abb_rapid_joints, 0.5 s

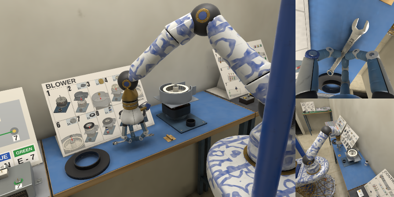R joints -23 41 32 99 -28 48 -110, 389 352 848, 0 0 -100, -100 4 0, 7, tips 0 -18 134, 8 5 132, -6 5 132. Torso joints 496. Base. Camera -359 518 1351, 88 -28 -39, -33 -94 -7
MoveAbsJ [-23.3,40.8,32.1,99.0,-27.5,48.4,-109.8], vmax, fine, tool0;
g_MoveTo 7.4;
Set_thumb [0.0,-18.0,134.1];
Set_index [7.7,4.9,132.2];
Set_middle [-6.2,5.1,132.2];
Set_torso [496.4];
Set_base [0.0,0.0,0.0];

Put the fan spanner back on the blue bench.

MoveAbsJ [-24.1,43.3,31.0,100.1,-29.7,44.7,-109.7], vmax, fine, tool0;
g_MoveTo 0.0;
Set_thumb [0.0,-12.2,130.5];
Set_index [3.5,1.8,129.1];
Set_middle [-2.2,1.3,128.8];
